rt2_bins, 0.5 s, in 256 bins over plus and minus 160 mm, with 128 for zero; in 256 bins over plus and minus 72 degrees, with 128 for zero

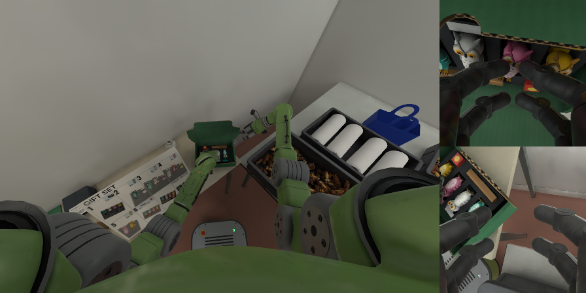R 614 -202 965, 24 53 -82, 72 -66 -21, 40, tips 18 -28 146, 18 28 147, -18 28 146, -18 -28 147. L 546 16 856, 62 -6 -78, -3 99 -11, 7, tips 18 13 145, 18 -11 144, -18 -9 144, -18 10 144. Base. Head -5 58. Camera 102 -7 1656, 53 -5 -85, -9 -100 0

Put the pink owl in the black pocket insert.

0 128 128 128 128 128 128 174 128 128 128 128 128 128 128 128 128 128 128 128 127 128 126 128 128 128 213 128 132 130 128 124 130 128 124 129 128 131 129 128 128 128 128 128
